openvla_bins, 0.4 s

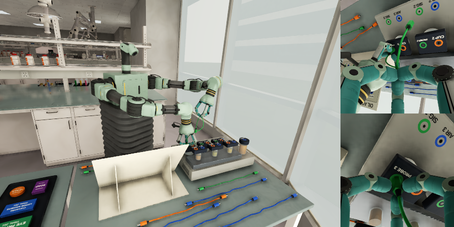R 103 195 1042, 6 92 38, 89 -22 40, 18, tips 0 -18 131, 15 8 131, -15 8 131. L 194 21 1077, -39 92 9, 75 26 60, 0, tips 0 7 133, 5 -4 133, -7 -3 133. Base. Camera 658, 4 -94 -33

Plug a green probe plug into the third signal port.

108 100 107 128 128 128 40 128 127 129 128 128 128 128 128 128 128 128 128 128 128 128 26 128 128 128 128 128 128 128 128 128 128 128 128
